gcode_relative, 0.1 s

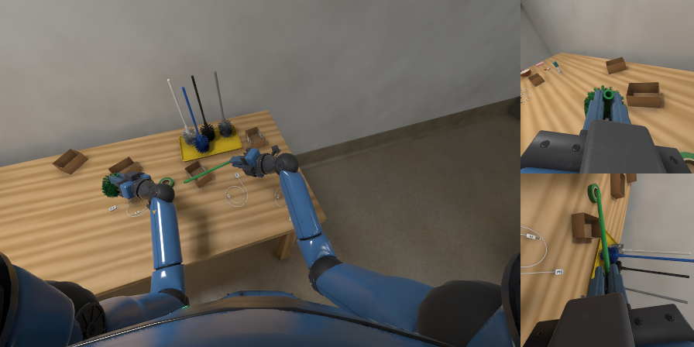R 583 93 1032, 43 77 -47, 19 43 88, 9. L 517 510 1020, 40 90 -18, 79 -44 -43, 15. Base. Head 0 55. Camera 103 0 1641, 57 0 -82, 0 -100 0

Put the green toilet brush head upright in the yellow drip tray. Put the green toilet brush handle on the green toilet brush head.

T1 G91 G1 X2.0 Y2.9 Z17.9 A-0.8 B-6.1 C0.1 S0.1
T2 G91 G1 X19.5 Y-18.6 Z1.5 A3.5 B2.4 C-5.5 S0.0
